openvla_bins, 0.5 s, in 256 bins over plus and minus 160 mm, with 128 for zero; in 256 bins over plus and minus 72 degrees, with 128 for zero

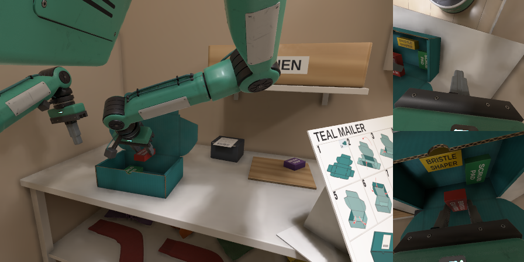R -177 68 798, 17 55 82, -96 -9 26, 39. L -405 32 798, 20 94 28, -95 11 30, 0. Base. Camera 377, 2 -97 -26

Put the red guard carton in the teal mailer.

129 167 142 128 128 128 85 128 128 128 128 128 128 4 128 128 128
